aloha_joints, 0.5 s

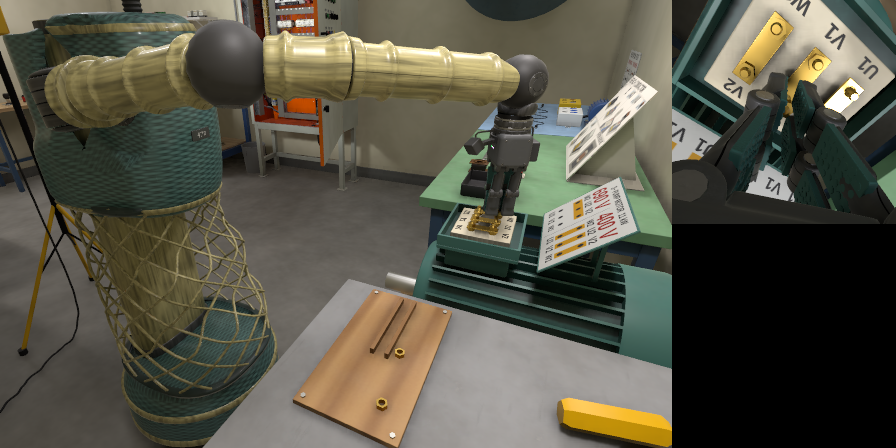R joints 99 11 75 59 105 83 -155, 943 28 106, 0 0 -100, -35 94 0, 8. Torso joints 580. Base. Camera 978 -737 420, -41 79 -44, 89 45 -3
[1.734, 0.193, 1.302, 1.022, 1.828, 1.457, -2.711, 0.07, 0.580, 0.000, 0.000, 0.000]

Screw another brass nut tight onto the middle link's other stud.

[1.729, 0.191, 1.300, 1.023, 1.825, 1.452, -2.708, 0.00, 0.580, 0.000, 0.000, 0.000]
